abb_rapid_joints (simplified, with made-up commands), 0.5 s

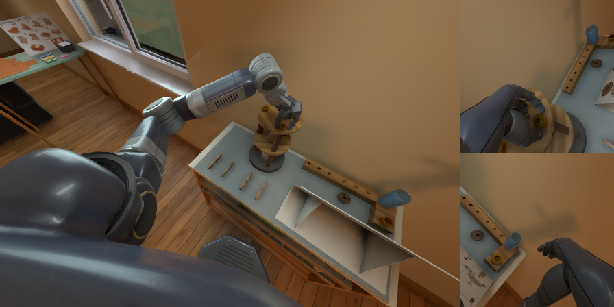R joints 86 57 -37 83 61 -96 -30, 392 -572 300, 0 0 -100, 100 0 0, 96, tips 15 -12 123, 21 106 124, 4 106 125, -13 107 122, -28 104 102. L joints 23 77 -67 87 64 -76 15, 547 6 322, 0 0 -100, -74 67 0, 12, tips 3 -28 125, 26 -65 126, 7 -44 69, -10 -42 62, -21 -41 56. Torso joints 653. Base. Head 23 55. Camera 100 27 723, 53 23 -82, 39 -92 0
T_ROB_R: MoveAbsJ [85.9,57.3,-36.9,82.5,60.9,-95.5,-29.6], v10, fine, tool0;
T_ROB_R: g_MoveTo 96.0;
T_ROB_R: Set_thumb [15.0,-12.0,123.1];
T_ROB_R: Set_index [21.1,105.7,124.2];
T_ROB_R: Set_middle [4.0,106.3,125.3];
T_ROB_R: Set_ring [-12.5,106.7,121.6];
T_ROB_R: Set_little [-28.1,104.4,102.2];
T_ROB_L: MoveAbsJ [23.1,76.6,-67.1,86.9,64.4,-75.7,15.4], v10, fine, tool0;
T_ROB_L: g_MoveTo 11.9;
T_ROB_L: Set_thumb [3.4,-27.7,124.5];
T_ROB_L: Set_index [25.9,-64.8,125.9];
T_ROB_L: Set_middle [6.7,-44.4,69.3];
T_ROB_L: Set_ring [-9.8,-41.6,61.8];
T_ROB_L: Set_little [-21.2,-40.8,55.7];
Set_torso [652.7];
Set_base [0.0,0.0,0.0];
Set_head [23.1,54.9];

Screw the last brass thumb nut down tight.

T_ROB_L: g_MoveTo 0.0;
T_ROB_L: Set_thumb [14.7,-38.7,121.8];
T_ROB_L: Set_index [16.6,-53.2,123.2];
T_ROB_L: Set_middle [6.6,-44.5,68.7];
T_ROB_L: Set_ring [-10.0,-41.5,61.0];
T_ROB_L: Set_little [-20.8,-40.8,55.7];
Set_base [-0.1,-0.1,0.0];
